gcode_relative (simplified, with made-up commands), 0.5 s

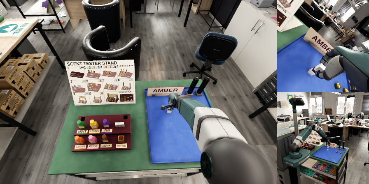R 166 656 86, 3 0 -100, 14 99 0, 28, tips 15 26 124, 21 69 125, 4 68 125. Base. Head 87 53. Camera -56 248 776, 3 61 -80, 100 -5 0

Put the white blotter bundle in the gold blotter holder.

G91 G1 X0.2 Y-0.1 Z-1.9 A0.0 B0.0 C0.0 S19.1
M100 (thumb) 0.0 5.6 -0.4
M100 (index) -0.1 -6.6 -0.2
M100 (middle) 0.0 -5.6 -0.2
